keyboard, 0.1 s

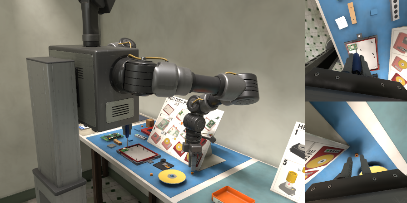R 180 585 1105, 0 100 0, 14 0 -99, 24. L -130 509 1328, 0 100 1, 98 0 21, 19. Base. Camera 622, 0 25 97, 100 -1 0

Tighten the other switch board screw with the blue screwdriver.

L> f1 q6 x19
